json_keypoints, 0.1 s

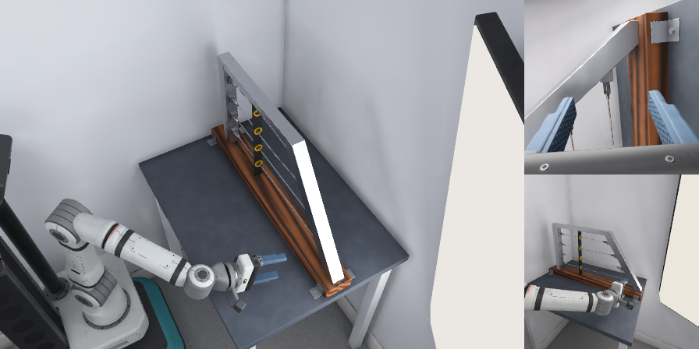R 537 -350 133, 95 -12 -29, -29 0 -96, 70. Base. Camera 194 -910 1322, 30 56 -77, 88 -48 -1
{"arm": {"points": [422.8, -335.9, 168.0, 550.0, -349.9, 176.0, 523.6, -350.0, 90.1]}, "base": [0.0, 0.0, 0.000]}

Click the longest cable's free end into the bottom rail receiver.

{"done": true}
